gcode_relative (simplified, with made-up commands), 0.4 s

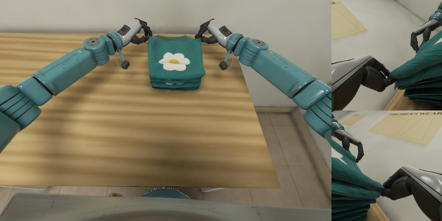R 743 -106 889, 56 50 -66, 50 43 75, 0, tips 14 42 124, 23 52 126, 6 46 123. L 734 105 890, 60 -45 -66, -53 40 -75, 0, tips 17 -43 122, 22 -57 126, 3 -51 123. Base. Camera 167 3 1270, 51 2 -86, 5 -100 0

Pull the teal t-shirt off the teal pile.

T1 G91 G1 X-7.4 Y-0.5 Z20.8
T2 G91 G1 X-7.7 Y-1.1 Z20.5
T2 M100 (thumb) -0.2 -1.0 -0.7
T2 M100 (index) -0.6 1.0 -0.6
